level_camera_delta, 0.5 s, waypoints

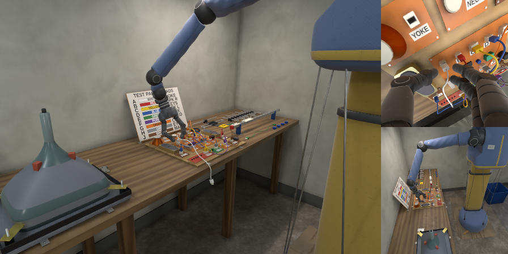R -75 449 1281, 37 92 -16, 90 -31 30, 29, tips 0 -26 177, 15 27 179, -15 24 178. Base. Camera 1232, 0 29 96, 100 0 0

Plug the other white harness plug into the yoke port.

R491402503501503500505t500496500i500500499m500504500 B500500500
